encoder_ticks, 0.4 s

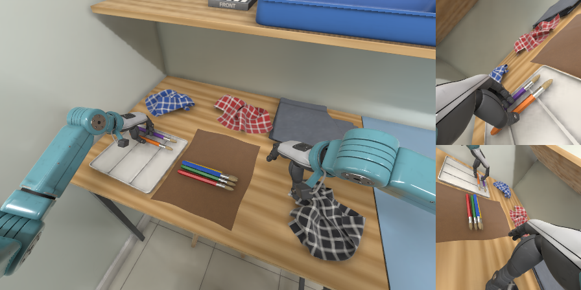R joints 64 44 -67 128 42 -78 49, 450 -110 902, 0 0 -100, 88 47 0, 96, tips 15 -12 123, 21 106 124, 4 106 125. L joints 32 34 -11 87 44 -59 -10, 599 337 818, 15 -3 -99, -95 28 -15, 21, tips 15 -29 124, 21 -65 125, 4 -65 126. Torso joints 272. Base. Head 9 49. Camera 160 12 1323, 65 10 -75, 15 -99 0
2779,2554,1287,3509,2521,1166,2604,96,15,-12,123,21,106,124,4,106,125,2410,2437,1927,3038,2548,1376,1929,21,15,-29,124,21,-65,125,4,-65,126,272,0,0,2048,2147,2603

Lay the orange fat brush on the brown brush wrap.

2779,2554,1287,3509,2521,1166,2603,96,15,-12,123,21,106,124,4,106,125,2406,2431,1924,3026,2546,1390,1922,22,15,-28,124,21,-65,125,4,-65,125,272,0,0,2048,2147,2603
